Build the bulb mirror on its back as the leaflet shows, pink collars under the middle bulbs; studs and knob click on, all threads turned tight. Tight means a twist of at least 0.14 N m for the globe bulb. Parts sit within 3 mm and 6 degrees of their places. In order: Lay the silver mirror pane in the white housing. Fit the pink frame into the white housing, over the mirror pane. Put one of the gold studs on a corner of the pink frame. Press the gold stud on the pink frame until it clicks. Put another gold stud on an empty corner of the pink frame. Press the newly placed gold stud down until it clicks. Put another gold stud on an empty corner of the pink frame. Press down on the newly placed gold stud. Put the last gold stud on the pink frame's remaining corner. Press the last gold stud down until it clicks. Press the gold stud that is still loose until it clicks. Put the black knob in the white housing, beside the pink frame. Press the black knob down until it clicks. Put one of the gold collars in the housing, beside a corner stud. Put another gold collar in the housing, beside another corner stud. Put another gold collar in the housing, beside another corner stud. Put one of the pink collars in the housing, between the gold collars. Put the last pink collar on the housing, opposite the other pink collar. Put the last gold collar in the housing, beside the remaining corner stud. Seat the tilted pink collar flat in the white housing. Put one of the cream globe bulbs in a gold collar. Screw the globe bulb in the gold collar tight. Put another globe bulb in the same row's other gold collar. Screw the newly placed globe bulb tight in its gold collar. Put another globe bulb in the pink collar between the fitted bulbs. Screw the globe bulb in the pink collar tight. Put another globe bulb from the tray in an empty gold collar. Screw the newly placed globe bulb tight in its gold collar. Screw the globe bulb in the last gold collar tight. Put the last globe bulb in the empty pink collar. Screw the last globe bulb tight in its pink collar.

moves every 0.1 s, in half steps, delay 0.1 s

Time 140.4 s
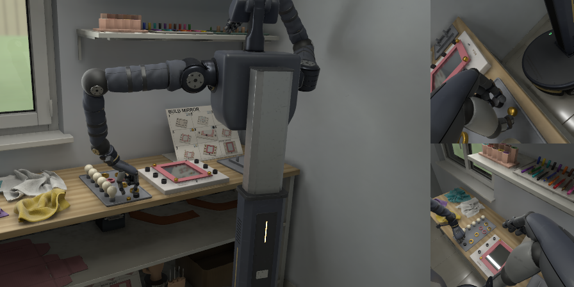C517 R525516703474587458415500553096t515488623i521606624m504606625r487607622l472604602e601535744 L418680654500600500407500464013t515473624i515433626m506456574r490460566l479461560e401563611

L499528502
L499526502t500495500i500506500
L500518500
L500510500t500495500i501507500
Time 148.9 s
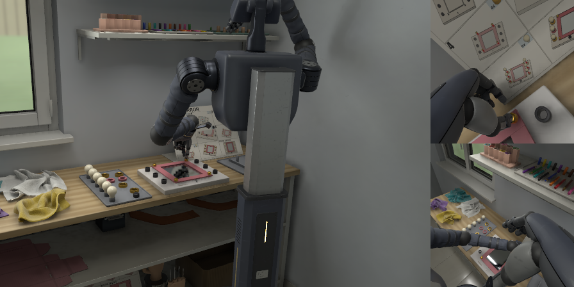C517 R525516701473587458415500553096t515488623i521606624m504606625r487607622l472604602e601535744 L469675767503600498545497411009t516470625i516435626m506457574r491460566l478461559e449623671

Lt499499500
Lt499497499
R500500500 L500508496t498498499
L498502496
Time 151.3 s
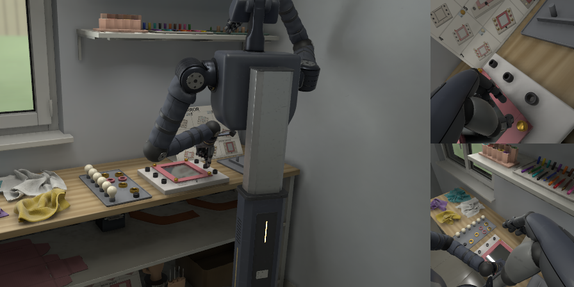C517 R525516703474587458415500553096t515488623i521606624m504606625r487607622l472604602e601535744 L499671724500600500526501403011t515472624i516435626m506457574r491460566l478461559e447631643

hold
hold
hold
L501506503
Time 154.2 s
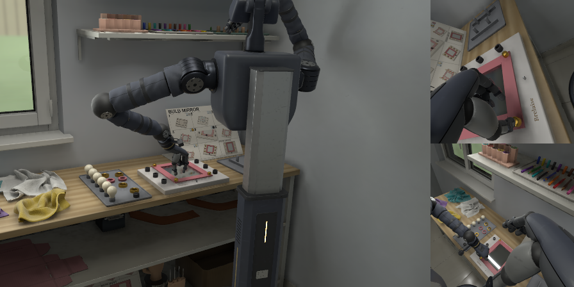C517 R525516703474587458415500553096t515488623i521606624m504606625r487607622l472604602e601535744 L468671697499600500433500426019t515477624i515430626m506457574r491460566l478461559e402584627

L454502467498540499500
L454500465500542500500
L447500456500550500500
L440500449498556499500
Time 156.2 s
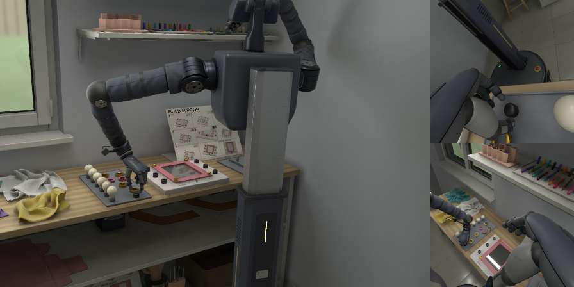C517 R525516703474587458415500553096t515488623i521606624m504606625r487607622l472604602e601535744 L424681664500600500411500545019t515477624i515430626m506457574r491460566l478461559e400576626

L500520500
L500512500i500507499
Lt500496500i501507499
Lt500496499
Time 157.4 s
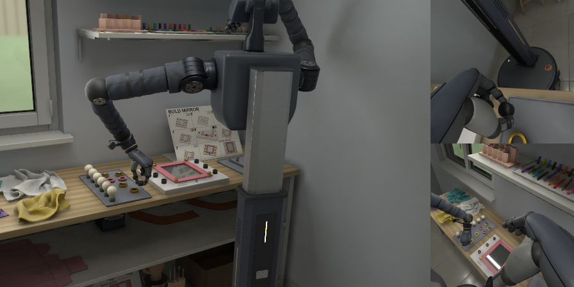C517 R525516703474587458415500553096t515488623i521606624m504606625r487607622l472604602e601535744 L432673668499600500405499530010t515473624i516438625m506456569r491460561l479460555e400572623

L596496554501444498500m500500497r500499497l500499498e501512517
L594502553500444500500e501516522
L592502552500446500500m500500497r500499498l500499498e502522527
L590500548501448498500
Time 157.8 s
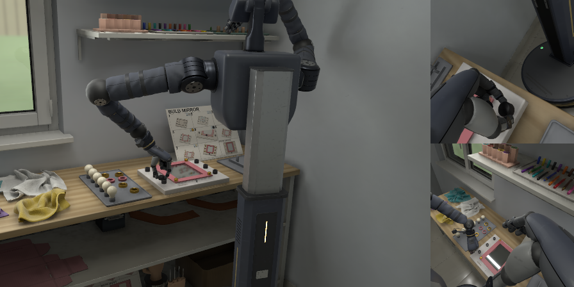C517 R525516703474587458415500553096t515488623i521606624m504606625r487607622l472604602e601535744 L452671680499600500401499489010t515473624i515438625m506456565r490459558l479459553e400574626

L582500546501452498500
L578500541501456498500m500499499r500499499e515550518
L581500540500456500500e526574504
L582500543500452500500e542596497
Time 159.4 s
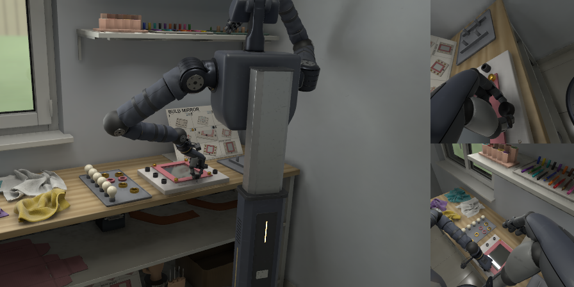C517 R525516703474587458415500553096t515488623i521606624m504606625r487607622l472604602e601535744 L487676699500600500430500429011t516473624i515438625m506455563r490457556l478458551e412603632

L500512504
L501512503
L500512500
hold
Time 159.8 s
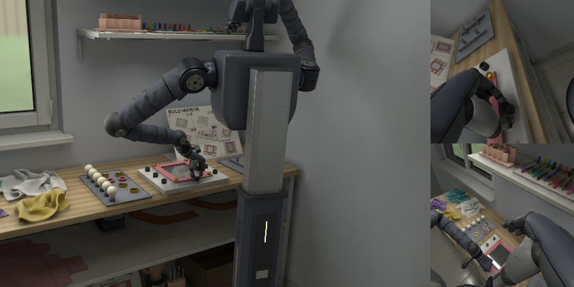C517 R525516703474587458415500553096t515488623i521606624m504606625r487607622l472604602e601535744 L487679699500600500430500429011t516473624i515438625m506455563r490457556l478458551e413605632

L500502500
hold
hold
L500502500t500489497i501510497
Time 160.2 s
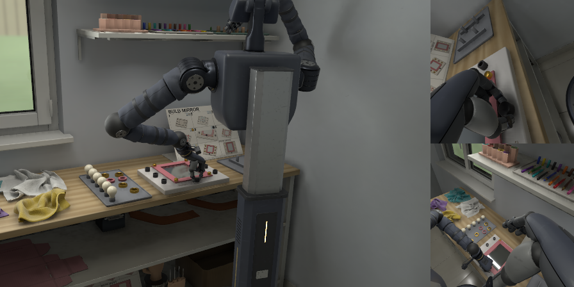C517 R525516703474587458415500553096t515488623i521606624m504606625r487607622l472604602e601535744 L487680699500600500430500429011t516472624i515438625m506455563r490457556l478458551e413605632

L500504500t500496499i500503499
Lt500501500i500499500
L500500500t500502500i500498500
L500492500t500503500i500497500
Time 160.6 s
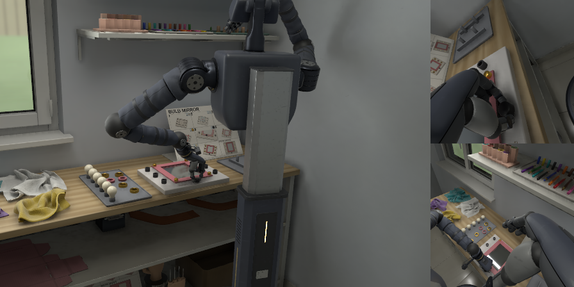C517 R525516703474587458415500553096t515488623i521606624m504606625r487607622l472604602e601535744 L487680699500600500430500429012t516473624i515437625m506455563r490457556l478458551e414605633

L500482500t500504500i500497500
L500478500t500503500i500496500m500500501r500501501l500500501
L500482500t499495500i500502500m500501511r500503510l501503508
L506488506t499495500m500501511
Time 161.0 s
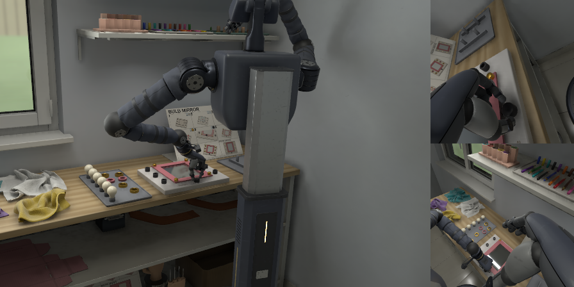C517 R525516703474587458415500553096t515488623i521606624m504606625r487607622l472604602e601535744 L487677699500600500430500429018t516477624i515433626m506455563r490457556l478458551e413604632

L512496512t499495500
L513500513i500503499
L513500510t501494499i501508498m500500499r500500499l500499499
L509504505t500499500i500502500m500500501r500500501l500499500
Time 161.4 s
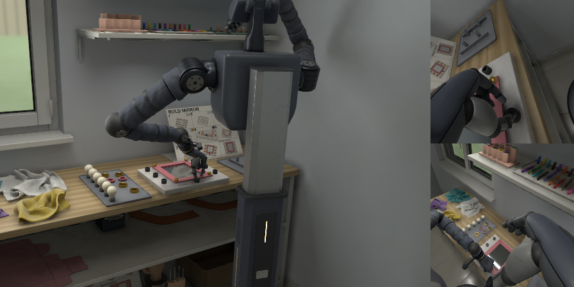C517 R525516703474587458415500553096t515488623i521606624m504606625r487607622l472604602e601535744 L489676701500600500430500429011t515472624i515436625m507456574r490460565l479461559e414605634

L503510502t500495499i500505499m500500499r500500499l500500499
L498518499t499502501i499496501m500500501r500500501l501500501
L497528498
L497536498t499502501
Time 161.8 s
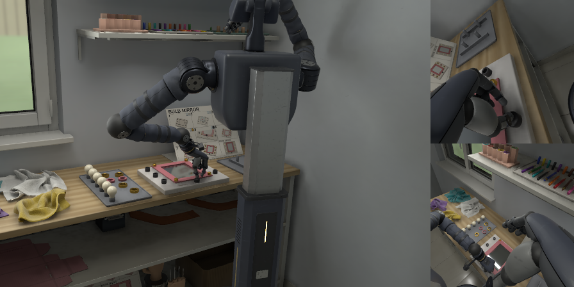C517 R525516703474587458415500553096t515488623i521606624m504606625r487607622l472604602e601535744 L490677702500600500430500429005t516469624i516440625m507456573r490460565l478461559e415607635

L495546497
L493548496t500501501i500499500
L491548495500500500500
hold
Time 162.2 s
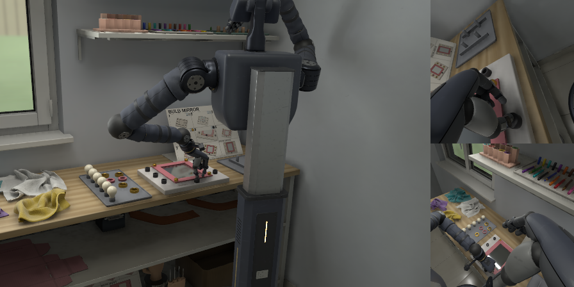C517 R525516702473587458415500553096t515488623i521606624m504606625r487607622l472604602e601535744 L490677702500600500430500429009t515471623i515437625m507456574r490460566l479461559e415607636

hold
L495528497t500501502
L495506497
L496474500
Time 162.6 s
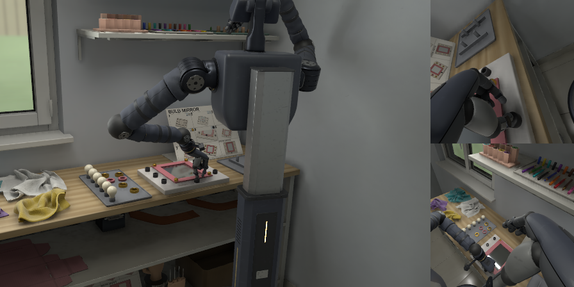C517 R525516702473587458415500553096t515488623i521606624m504606625r487607622l472604602e601535744 L490677702499600499430499429008t515469623i515436625m507456574r490460566l479461559e415607636

L498446499t500503502
L501438498t500501500
L502450497t500499499
L501472498
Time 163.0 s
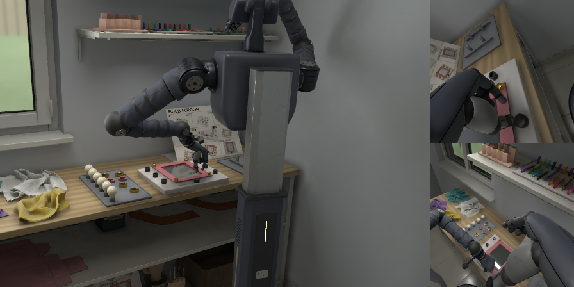C517 R525516703474587458415500553096t515488623i521606624m504606625r487607622l472604602e601535744 L490668702500600500430500429010t515472626i515436625m507456574r490460566l479461559e412604635

hold
hold
hold
Li500499500
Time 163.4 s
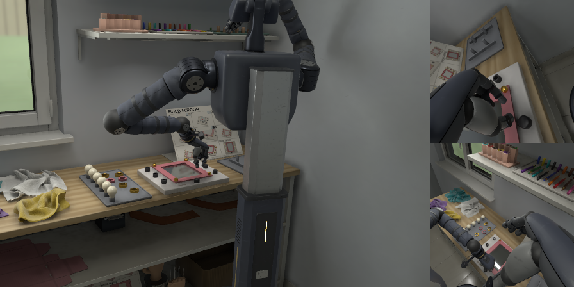C517 R525516703474587458415500553096t515488623i521606624m504606625r487607622l472604602e601535744 L490664702500600500430500429009t515471624i515436625m507456574r490460566l479461559e412602635

Lt500504501i500493502m499500504
Lt500517502i500483502m499497520
Lt500527501i502473501m498475542
Lt500535498i506469498m499451545
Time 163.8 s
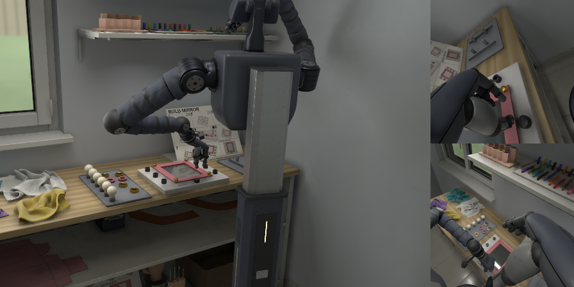C517 R525516703474587458415500553096t515488623i521606624m504606625r487607622l472604602e601535744 L490664702500600500430500429018t515476626i515428627m506457581r490460566l479461559e412602635

Lt500526497i506476497m500449528
L500500500t500515497i506487498m502467508
Li503495499m502481500
Lm501490499
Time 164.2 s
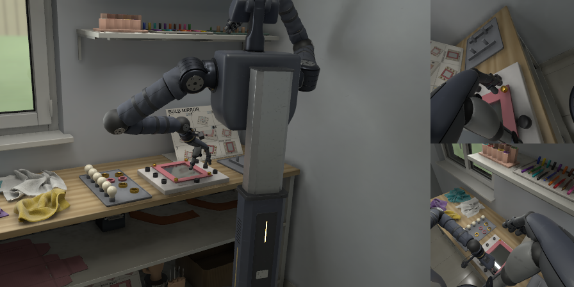C517 R525516703474587458415500553096t515488623i521606624m504606625r487607622l472604602e601535744 L490664702500600500430500429095t515510624i522396625m505404626r490460566l479461559e412602635

L498498499t500496501i501504500m500505499
L489488495500506500500t500489502i501513501m500511500
L473480490500514500500t500487501i500514501m500512500
L449486480500528500500t500488500i500512500m500512500
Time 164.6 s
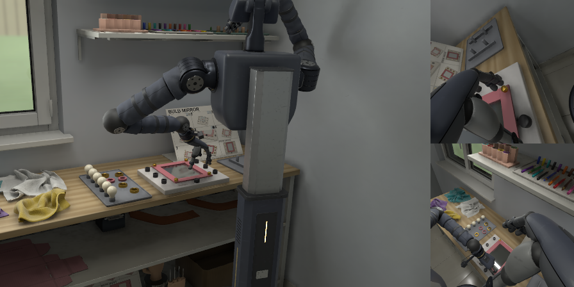C517 R525516703474587458415500553096t515488623i521606624m504606625r487607622l472604602e601535744 L489663701500600500429500430090t515507624i524402625m506403625r490460566l479461559e411601635

L428496472500538500500t500491500i500511500m500512500
L417500470500542500500t500489500i500511500m500512500
L415500471498544499500t500489500i500504500m500505500
L417500470498544499500i500505500m500504500
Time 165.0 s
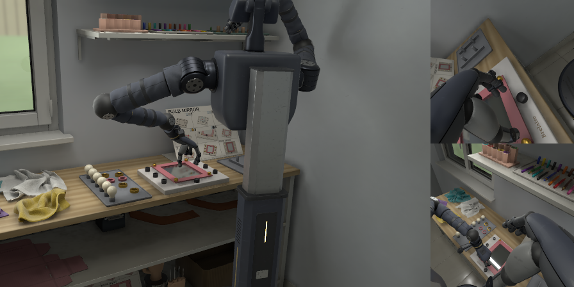C517 R525516703474587458415500553096t515488623i521606624m504606625r487607622l472604602e601535744 L475662696500600500413500450060t515493625i524417626m506418625r490460566l479461559e403586631

L418500469500544500500t500500499m500503500
L418500469500544500500t500496499i500507499m500506499r500500498l500500498
L419498471500544500500t500499500i500501500m500501500r501500500l500501500
L420500470500546500500t500493500i500503500m500502500r500500499l500500499
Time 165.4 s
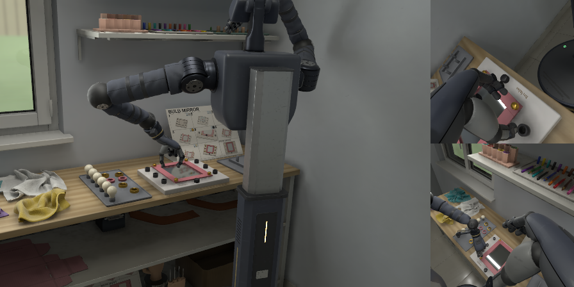C517 R525516703474587458415500553096t515488623i521606624m504606625r487607622l472604602e601535744 L456662689500600500402500481048t515486624i524423625m506423625r490460566l479461559e400577626

L417500470500546500500t500500501i500498500m500498500r500500501l500500501
L417502470500544500500t500501500
L418504469500544500500m500498500
L422518471499542502500
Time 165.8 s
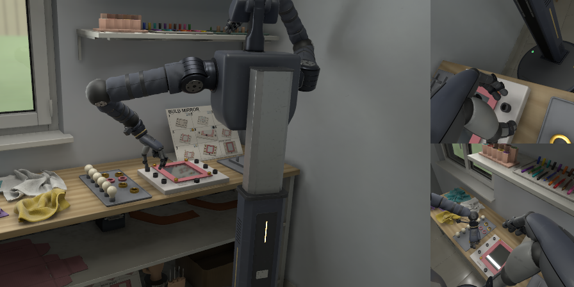C517 R525516703474587458415500553096t515488623i521606624m504606625r487607622l472604602e601535744 L438661683500600501401500515045t515483625i524423625m506423625r490460566l478461559e400574624

L430534473499538502500
L447558479499528502500
L468572487499518502500
L486564496
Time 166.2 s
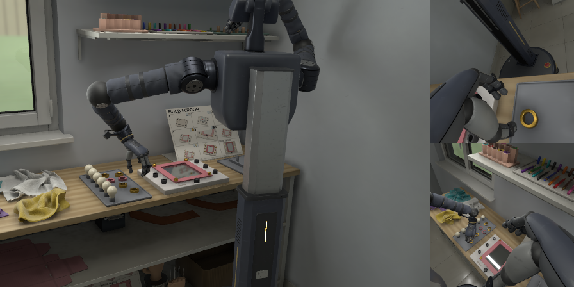C517 R525516703474587458415500553096t515488623i521606624m504606625r487607622l472604602e601535744 L423669677501600501409500541047t515484624i524422625m506422625r490460566l478461559e400577626

L496546500e506522520
L500524500
L502508501
L501502498500502500500
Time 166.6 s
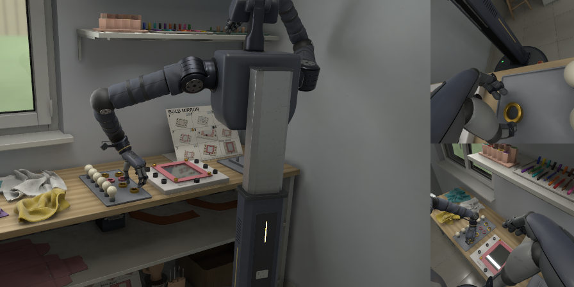C517 R525516703474587458415500553096t515488623i521606624m504606625r487607622l472604602e601535744 L421679677500600500410500544047t515484624i524422625m506422625r490460566l478461559e402583630

hold
L500498500500500500500
L502502501
L498518503
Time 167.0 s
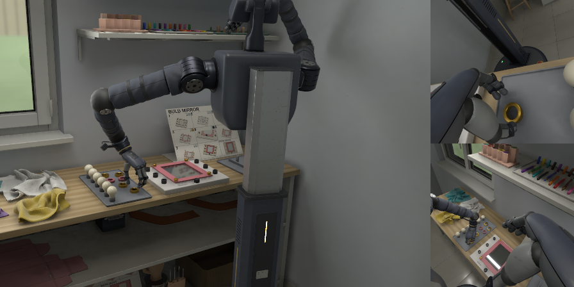C517 R525516703474587458415500553096t515488623i521606624m504606625r487607622l472604602e601535744 L421679676500600500411500545047t515484624i524422625m506422625r490460566l478461559e402583630

L497532505t500495500i500504500m500504500
L498530503m500505500
L500522500t500495500i500505500
L500512500t500496500i500504500m500505500
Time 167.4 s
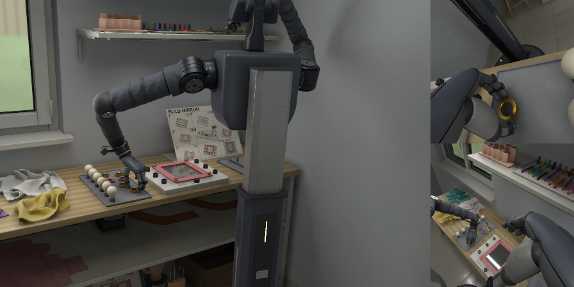C517 R525516703474587458415500553096t515488623i521606624m504606625r487607622l472604602e601535744 L420685677500600500411500545039t515480624i524426625m506426625r490460566l478461559e403586633

Lt500496500i500504500m500505500
Lt500496500i500504500m500505500
L500498500t500501500i500504500m500499500
L502480501t500499500i500499500m500501500
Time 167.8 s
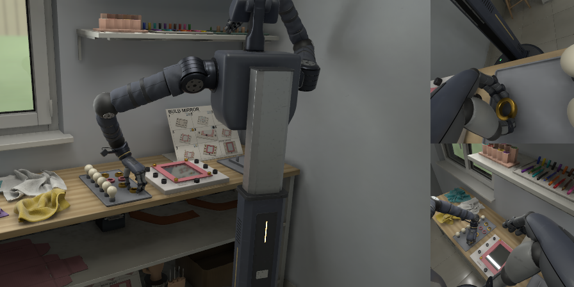C517 R525516703474587458415500553096t515488623i521606624m504606625r487607622l472604602e601535744 L420686677500600500411500545034t515479625i524430625m506430625r490460566l478461559e404587633

L507458504t500492499i500502500m500504499r500500499l500500499
L528440512t501485497i499504499m500506498r500500497l501500497
L554436524t500489498m500505499
L574456536t500489498i499505499m500506498r500500497l501499497
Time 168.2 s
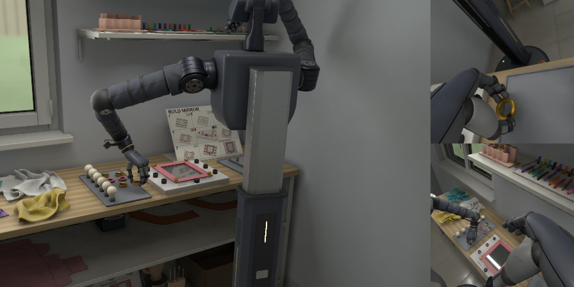C517 R524516703474587458415500553096t515488623i521606624m504606625r487607622l472604602e601535744 L423678678500600500411500545032t515477624i524430625m506430625r490460565l478461558e402583631

L588480544i499506499r500500497l501499498
L594494546t501488497m500507497l501500498e510526541
L589502543m500507498r500500497l500500498e511526547
L564512530l500500498
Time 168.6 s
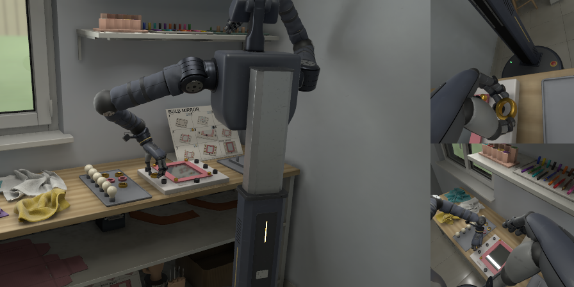C517 R525516703474587458415500553096t515488623i521606624m504606625r487607622l472604602e601535744 L444672689500600500411500545031t515477624i523431625m506431625r490460561l479460555e403586636

L536518518r500499497l500500498
L516514508
L504506500r500499498l500499498
hold
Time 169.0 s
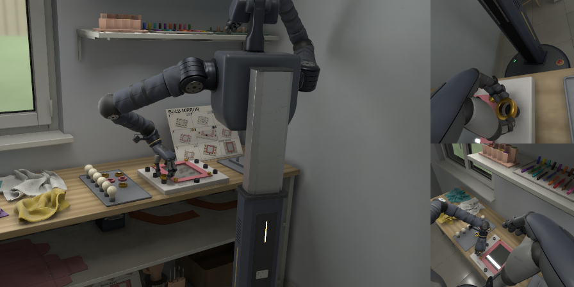C517 R525516703474587458415500553096t515488623i521606624m504606625r487607622l472604602e601535744 L451675692500600500411500545031t515477624i523431625m506431625r490459558l479460552e405590642

hold
L497502498r499499499l500499499
L495504497
L498508499
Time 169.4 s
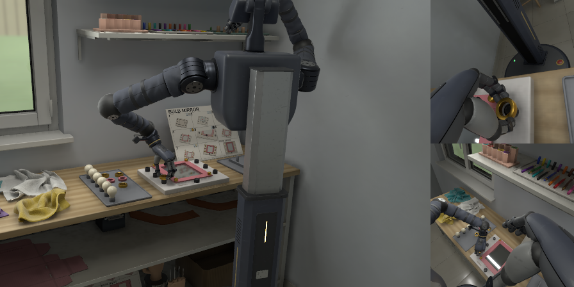C517 R525516703474587458415500553096t515488623i521606624m504606625r487607622l472604602e601535744 L450675692500600500411500545031t515477624i523431625m506431625r490458556l478459551e405590642

L503510502
L503510502
L500510500
hold
